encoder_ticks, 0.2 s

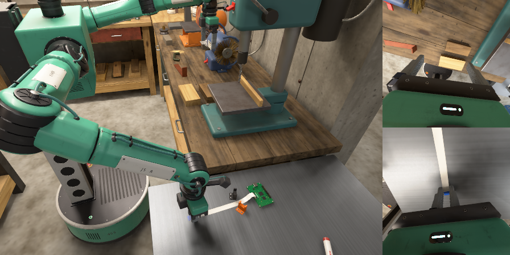R joints 28 103 -62 96 99 -57 -7, 352 -701 13, -1 0 -100, 1 -100 0, 16. L joints 99 5 -81 62 -87 103 -122, 677 -34 292, 0 0 -100, 0 -100 0, 110. Torso joints 617. Camera 217 -1064 680, 26 73 -63, 94 -34 0
2369,3220,1345,3142,3177,1403,1973,16,3171,2102,1126,2750,1060,3215,659,110,617

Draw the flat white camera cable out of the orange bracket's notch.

2369,3219,1346,3142,3176,1402,1974,41,3171,2102,1126,2750,1060,3215,659,110,617
